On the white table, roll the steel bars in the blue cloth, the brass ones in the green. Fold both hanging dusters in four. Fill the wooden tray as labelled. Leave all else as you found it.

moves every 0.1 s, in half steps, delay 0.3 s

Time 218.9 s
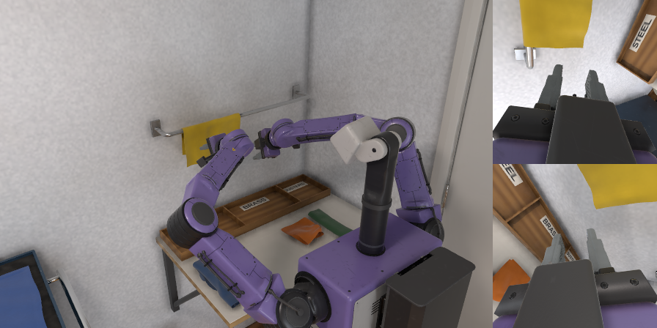C527 R498659594454553571488417554035e599619519 L459647563448542574524591466036e464634441

R463442537533490506500 L483474558519500512500
R464446536531492506500 L481474554517500511500
R466448534529492505500 L482478552514500511500
R465452531529494505500 L482480549514500511500
R468454531528494504500 L484480546513500510500
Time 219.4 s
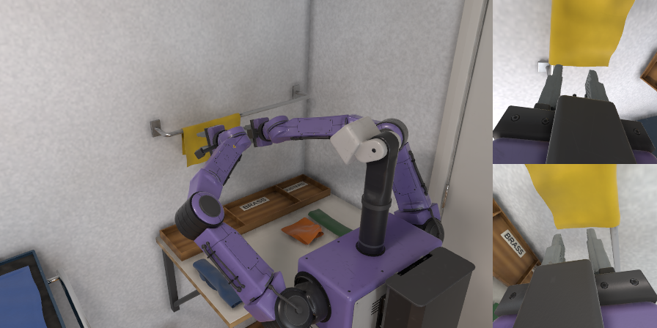C527 R491647601448535578488407534035e593620517 L455642574445529578517596476036e467636450

R471458528525494504500 L485482542514500508500
R481470518518496504500 L489488530
R490484510 L495494516
hold
hold
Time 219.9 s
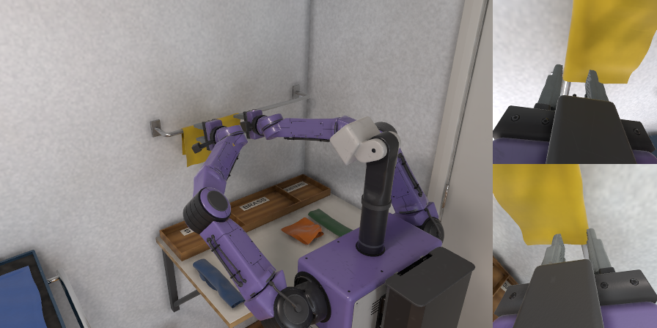C527 R485638607444519581490402515035e586623516 L452638584444518581511598485036e471638457

hold
hold
R497502508 L495502506
R492504514 L489502514
R486504522 L486504522e502516520
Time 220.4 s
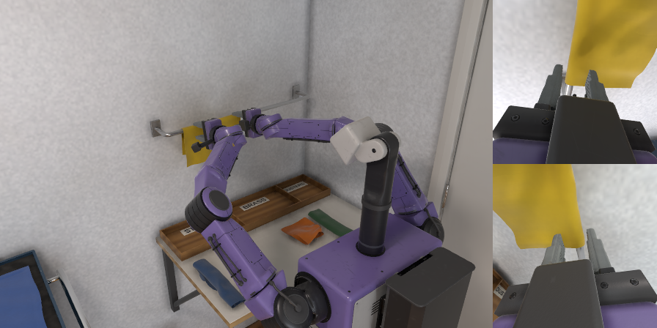C527 R484638607444518581490402514035e585623516 L452638584444518581510598486036e471638458

R482506526 L482506526
R481506531 L481506528
R481508531 L479506530
R481506528 L481506528
R479506527 L482506526
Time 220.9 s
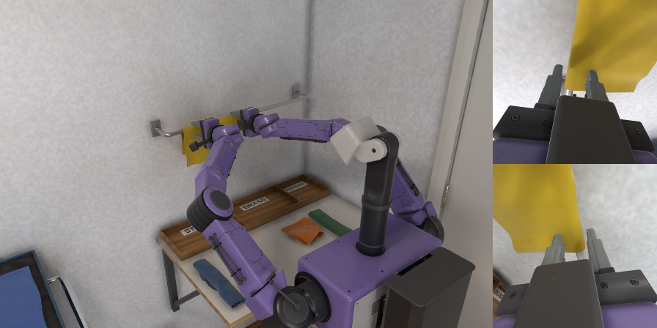C527 R482639612444518581490402515035e582626520 L449639589444518581510598485036e472641462

R481504524 L483504525
R486504522 L486504522
R492502514
hold
L500500500
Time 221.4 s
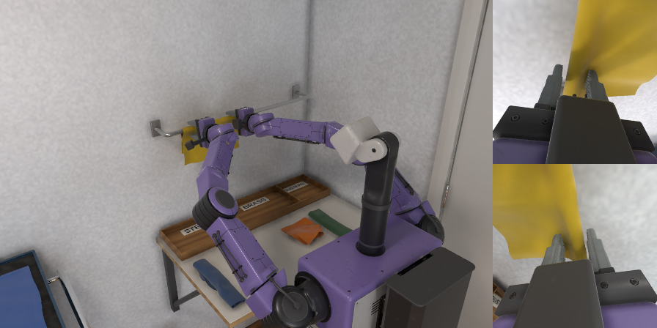C527 R478640618444518581490402515035e578632526 L445640595444518581510598485036e475644467

hold
hold
hold
R500500500500500500497 L500500500500500500497
hold
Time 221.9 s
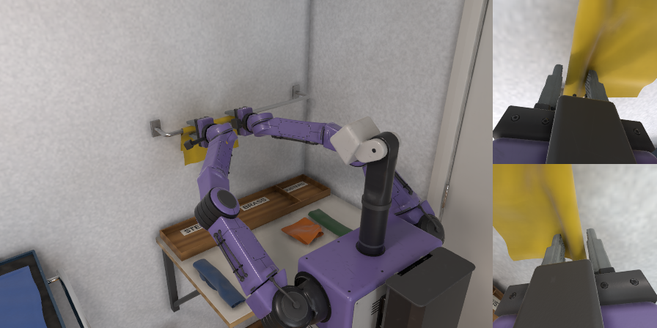C527 R477640618444518581490402514035e578633527 L445640595444518581510598486036e475645468

R500498500500500500497
L500500500500500500497
R500500500500500500497 L500500500
L500500500500500500497
R500500500500500500497
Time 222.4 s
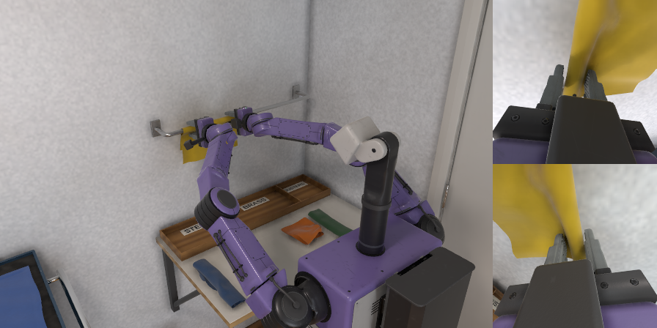C527 R477640618444518581490402514026e578634527 L445640595444518581510598486030e475645468

L500498500502500501497
R500500500500500500497
L500500500500500500497
R500502500500500500497
L500500500500500500497
